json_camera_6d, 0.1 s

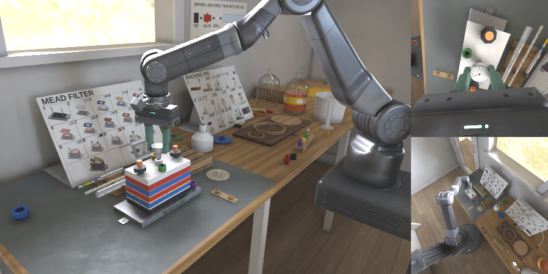R -131 29 883, -3 93 36, -95 -14 29, 36. Base. Camera 522, 3 -93 -36
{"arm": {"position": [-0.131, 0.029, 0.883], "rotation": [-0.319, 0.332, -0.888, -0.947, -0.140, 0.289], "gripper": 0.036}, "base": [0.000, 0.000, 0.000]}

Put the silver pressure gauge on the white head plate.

{"arm": {"position": [-0.131, 0.030, 0.883], "rotation": [-0.754, 0.218, -0.620, -0.657, -0.288, 0.697], "gripper": 0.024}, "base": [0.000, 0.000, 0.000]}
